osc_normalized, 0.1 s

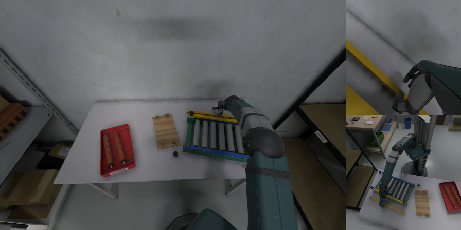R 650 482 44, 0 -2 -100, 77 63 -1, 15, tips 17 25 106, 17 68 108, 6 43 74. Base. Head 48 49. Camera -7 231 742, 44 49 -75, 74 -67 0

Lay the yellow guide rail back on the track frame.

[-0.001, -0.002, -0.005, 0.000, 0.000, 0.000, 0.68, 0.000, 0.000, 0.000, 0.000, 0.000, 0.000, 0.000, 0.000, 0.000, 0.000, 0.000, 0.000, 0.000, 0.000]
